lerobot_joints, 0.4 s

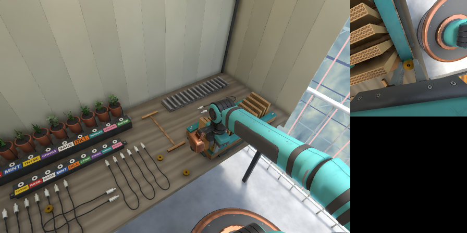R joints -3 -22 129 0 73 -93, 421 20 68, 0 0 -100, -99 -11 0, 25. Base. Camera -26 397 805, 66 -27 -70, -36 -93 3
{"j1.pos": -3.3, "j2.pos": -21.6, "j3.pos": 128.8, "j4.pos": -0.2, "j5.pos": 72.8, "j6.pos": -92.8, "grip.pos": 23, "forward.pos": 0.0, "left.pos": 0.0, "turn_left.pos": 0.0}

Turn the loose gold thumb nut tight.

{"j1.pos": -3.4, "j2.pos": -21.7, "j3.pos": 128.9, "j4.pos": -0.2, "j5.pos": 72.8, "j6.pos": -69.9, "grip.pos": 0, "forward.pos": 0.1, "left.pos": 0.1, "turn_left.pos": 0.0}
